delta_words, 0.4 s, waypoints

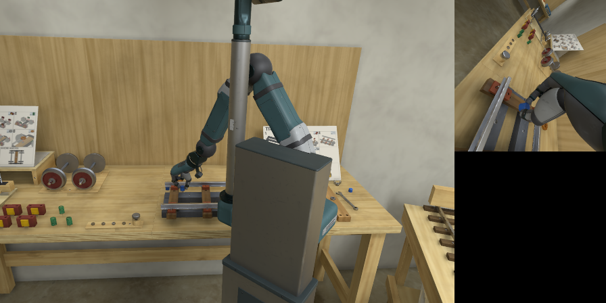R -161 637 1197, 7 95 29, -97 0 23, 6, tips 16 33 124, 16 62 125, 6 45 63. Base. Camera 781, 1 37 93, 100 -4 0

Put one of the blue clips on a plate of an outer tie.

R right 0 tipaway 0 close 6t501510497i501489497m500499500 B521502590
